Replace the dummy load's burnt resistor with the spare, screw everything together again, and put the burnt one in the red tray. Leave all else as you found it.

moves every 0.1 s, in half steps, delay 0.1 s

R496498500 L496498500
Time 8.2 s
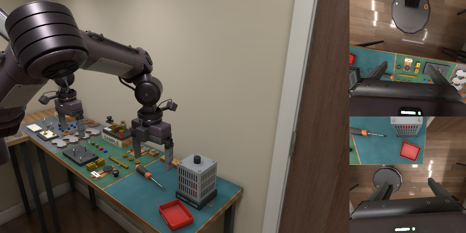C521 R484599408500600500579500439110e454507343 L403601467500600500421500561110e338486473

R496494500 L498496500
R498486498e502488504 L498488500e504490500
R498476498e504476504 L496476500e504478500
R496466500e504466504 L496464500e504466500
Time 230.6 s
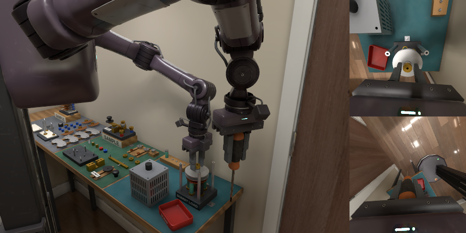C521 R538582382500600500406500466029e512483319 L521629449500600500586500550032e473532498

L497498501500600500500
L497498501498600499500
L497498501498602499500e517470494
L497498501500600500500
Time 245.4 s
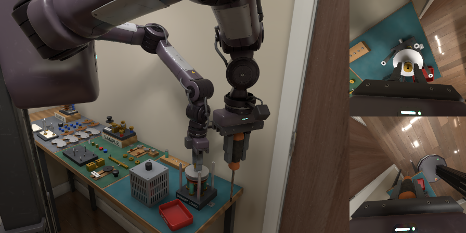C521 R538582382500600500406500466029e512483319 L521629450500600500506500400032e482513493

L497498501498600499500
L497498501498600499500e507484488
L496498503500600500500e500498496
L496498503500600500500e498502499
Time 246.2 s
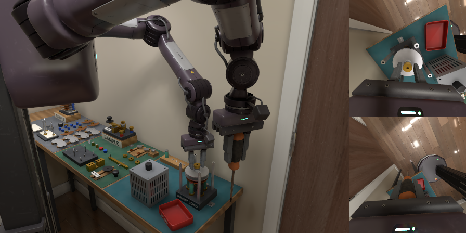C521 R538582382500600500406500466029e512483319 L521629449500600500401500486032e484509491

hold
hold
L496498503500500500468
hold
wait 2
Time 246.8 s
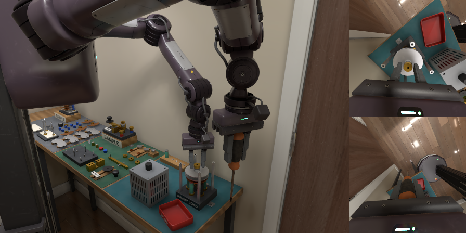C521 R538582382500600500406500466029e512483319 L521629450500600500401500489032e484509491

hold
hold
hold
hold
L497500501501476498500
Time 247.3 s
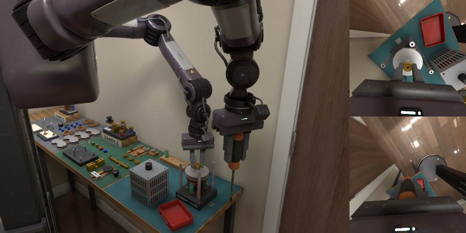C521 R538582382500600500406500466029e512483319 L521629450500600500401500489023e484509491

L497500501501436498500
L498500499498408499500
L498500499498400499500
L498500499499400497500
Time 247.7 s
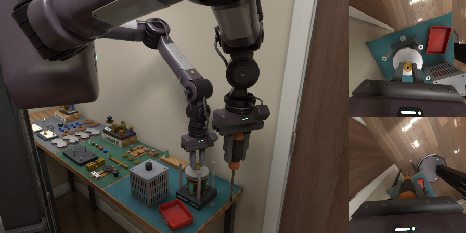C521 R538582382500600500406500466029e512483319 L521629449500600500419500441023e481515494

L497500501501398498500
L499500502500398500500
L499500502500400500500
L499500502500400500500
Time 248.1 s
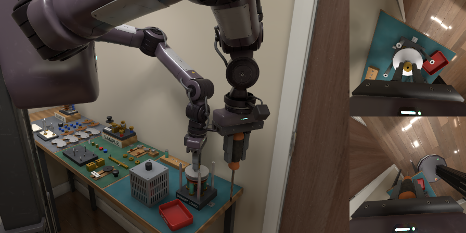C521 R538582382500600500406500466029e512483319 L521629449500600500483500401023e478522497

L499500502501398498500
L499500502501398498500
L499500502500400500500
L498500503500400500500
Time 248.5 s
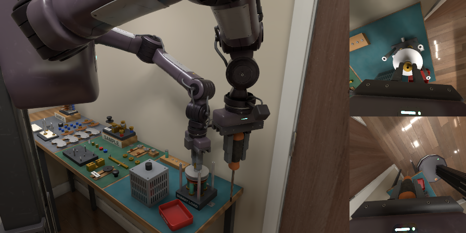C521 R538582382500600500406500466029e512483319 L521629449500600500557500418023e475529498

L498500503500398500500
L498500503500400500500e490520497
L498500503500400500500
L498500503500398500500
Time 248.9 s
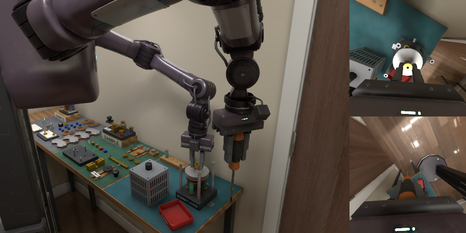C521 R538582382500600500406500466029e512483319 L521629449500600500598500482023e472534499

L497500505500400500500
L497500505500400500500
L495500504500400500500
L495498504500400500500e498506495
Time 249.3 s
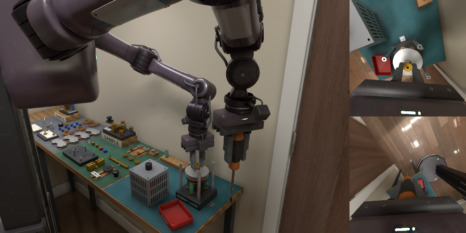C521 R538582382500600500406500466029e512483319 L521629449500600500583500556023e469540498

L495498504500400500500e506492497
L495496504500400500500e506494497
L495494504500400500500e505494498
L494494503500400500500e504498497
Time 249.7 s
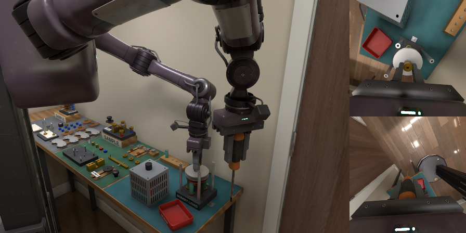C521 R538582382500600500406500466029e512483319 L521629449500600500520500598023e469539498

L495492502500400500500
L495494502500422500500
L496498500500464500500
L497498501
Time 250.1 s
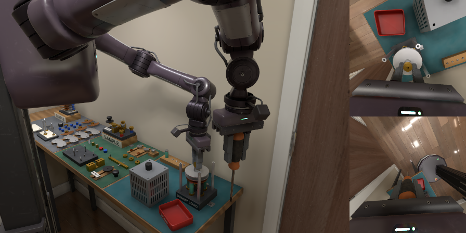C521 R538581382500600500406500466029e512483319 L521628450501600500458500591023e468541498

hold
hold
hold
L495484502500508500500
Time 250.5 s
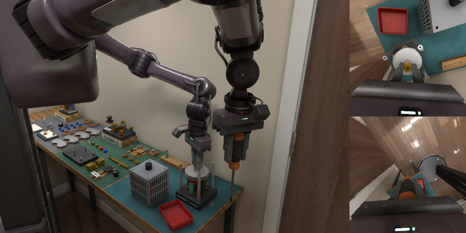C521 R538582382500600500406500466029e512483319 L521628449500600500457500590023e468541498

L493472505500520500500e511474513
L481480517498540499500e511456529
L466496532500556500500e500456541
L450512548500564500500e479474550
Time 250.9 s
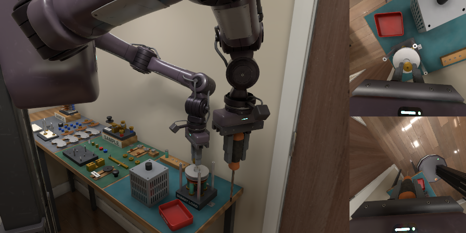C521 R538582382500600500406500466029e512483319 L518624452501600500479500598023e469534504

L439526560499564502500
L434534566500558500500
L435538564500552500500
L436540563500550500500
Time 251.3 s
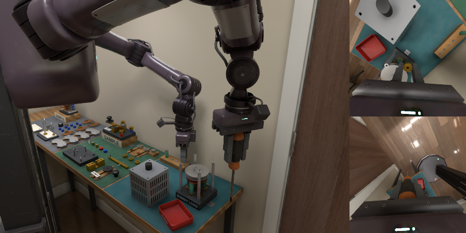C521 R538582382500600500406500466029e512483319 L505631465500600500525500597023e458532517

L437542561500548500500
L437544561500548500500
L439546560500550500500
L440550558500552500500
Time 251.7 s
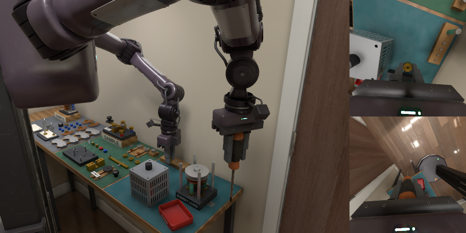C521 R538582382500600500406500466029e512483319 L492640479500600500559500581023e447531525

L441552557500556500500
L447550551500562500500
L456548542500564500500
L474544527501550498500
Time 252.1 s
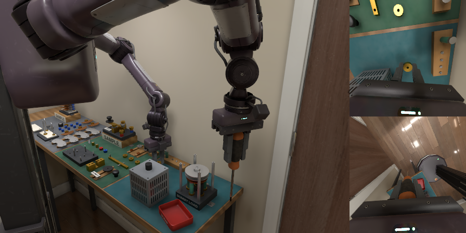C521 R538581382500600500406500466029e512483319 L480652491500600500588500547023e440530528

L488536509501534498500
L497530501500518500500
L500526500
L497516498
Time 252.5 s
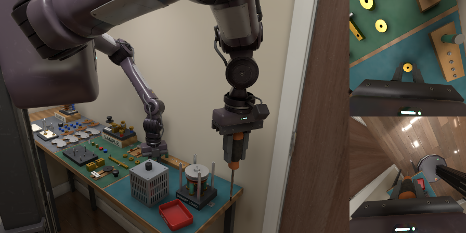C521 R538582382500600500406500466029e512483319 L478661493500600500596500527023e442534526

hold
hold
L498500499500500500511
hold
hold
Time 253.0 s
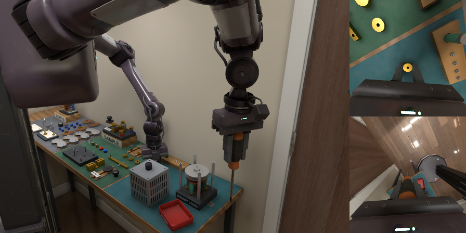C521 R538582382500600500406500466029e512483319 L478662493500600500596500526023e442534526

hold
hold
hold
L498486499500500500503e505488503
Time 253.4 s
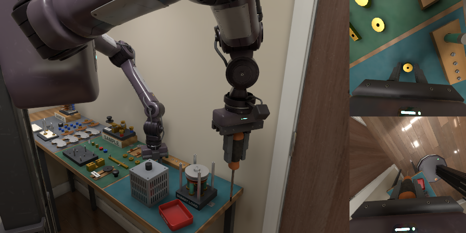C521 R538582382500600500406500466029e512483319 L478662493500600500596500526034e442534526

L498462499e498476512
L507444492e497472514
L522438478e510474508
L534436464e524480497
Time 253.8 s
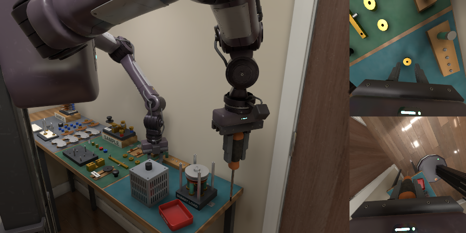C521 R538581382500600500406500466029e512483319 L480651491500600500596500526037e442528529

L546436450e535484490
L553436445500500500500e547488481
L557438442
L556440440
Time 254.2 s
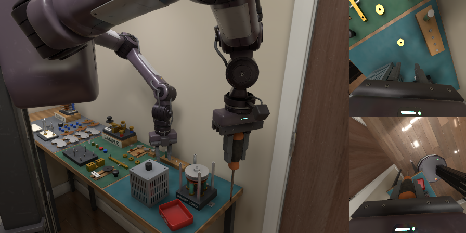C521 R538582382500600500406500466029e512483319 L492637479500600500596500527037e451525525

L556442440
L557446438
L560450437
L561456435e563488444
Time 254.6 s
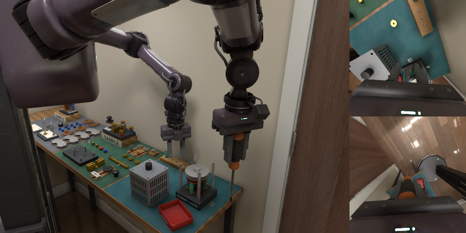C521 R538582382500600500406500466029e512483319 L505625465500600500596500527037e463523517

L565464433
L559480439
L549502449
L531520465
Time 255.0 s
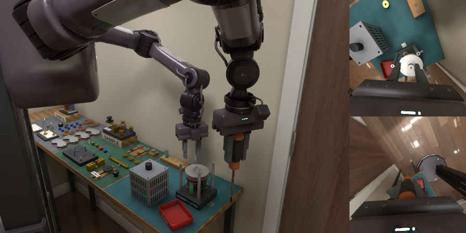C521 R538582382500600500406500466029e512483319 L519621452500600500596500527037e474523503

L513530484
L504526497
hold
L497500501
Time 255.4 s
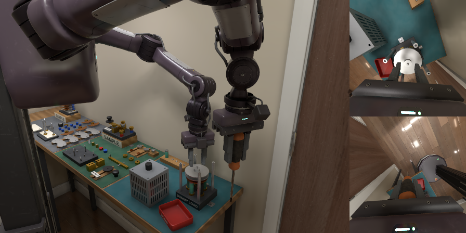C521 R538582382500600500406500466029e512483319 L521626449500600500596500526037e476526499

hold
hold
hold
L497512501
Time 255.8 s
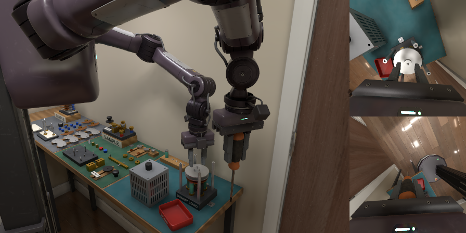C521 R538582382500600500406500466029e512483319 L521626449500600500596500526037e476526499

L497524501
L496526503
L496520503
L496510503
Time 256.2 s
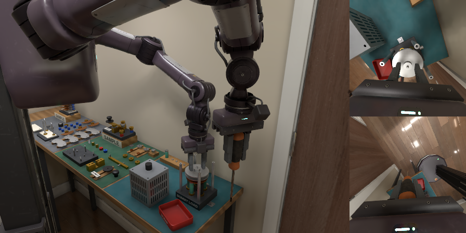C521 R538582382500600500406500466029e512483319 L521632449500600500596500526037e476528497

hold
hold
L497498501500500500463
hold
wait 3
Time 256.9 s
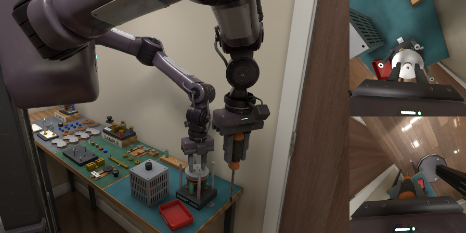C521 R538582382500600500406500466029e512483319 L521632449500600500596500526035e476529497

hold
hold
hold
L497494501
L497474501
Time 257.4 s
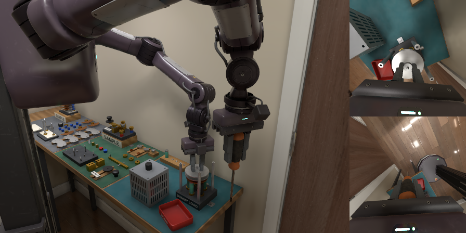C521 R538582382500600500406500466029e512483319 L521632449500600500596500526022e476528497

L496452503
L493442508
L486442513e498468524
L471454536e483470543
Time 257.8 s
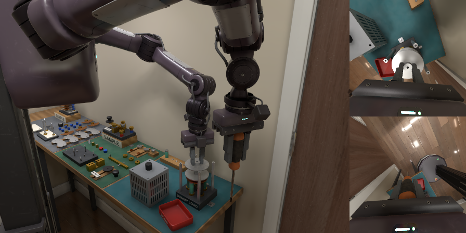C521 R538582382500600500406500466029e512483319 L520622450500600500596500526022e475523502

L454472559e464480560
L441498573e452490565
L439520576
L443544569
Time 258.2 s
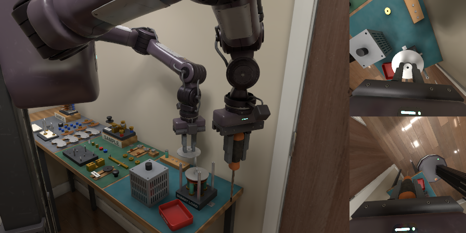C521 R538582382500600500406500466029e512483319 L510618463500600500596500526022e465520517

L451564560
L462580548
L471588536
L478594527
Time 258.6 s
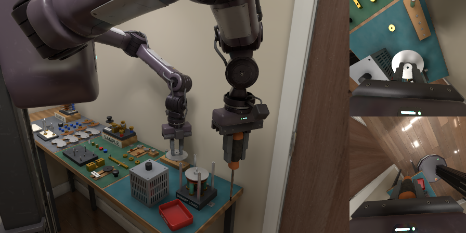C521 R538581382500600500406500466029e512483319 L501634475500600500596500526022e456527521

L485594519e500540479
L490586510e507540472
L494574503e508538470
L496554500e507530474
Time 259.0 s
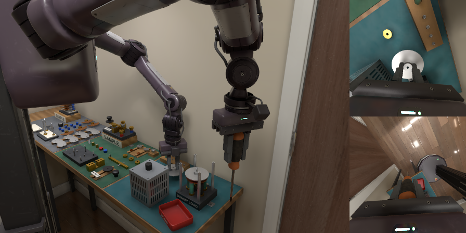C521 R538582382500600500406500466029e512483319 L498654479500600500596501526022e457536516

L498534499e506520481
L498516499
hold
hold
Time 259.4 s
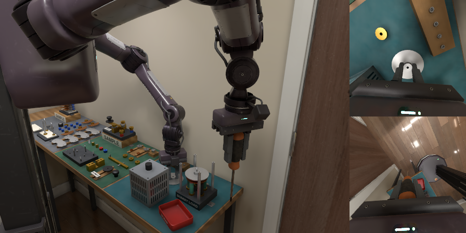C521 R538581382500600500406500466029e512483319 L498661479500600500596500526022e457538513

L497500501500500500515
hold
hold
hold
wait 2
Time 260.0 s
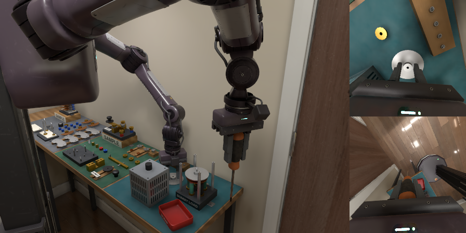C521 R538582382500600500406500466029e512483319 L498661479500600500596500526037e457538513

L497494501
L497472501
L500448500
L507424492
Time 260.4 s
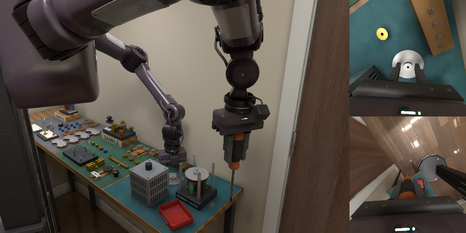C521 R538582382500600500406500466029e512483319 L498657479500600500596500526037e456535516

L511410483
L517406473e515458510
L524410465500500500500e523462499
L531414456e532468488
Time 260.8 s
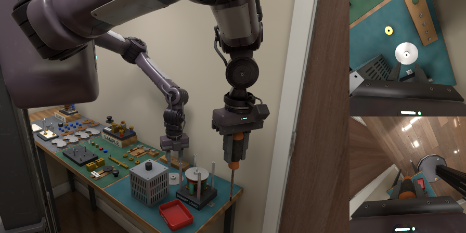C521 R538581382500600500406500466029e512483319 L502638475500600500596500526037e458526519

L535420449e540474477
L541428443e546478466
L546438438e549482456
L544456437e550488448
